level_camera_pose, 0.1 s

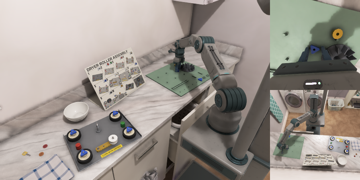R 333 796 1379, 1 100 0, 58 0 82, 42. Base. Camera 821, -2 59 81, 100 4 0
R583699595501600500558500582042 B500500500

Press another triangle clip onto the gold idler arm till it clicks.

hold
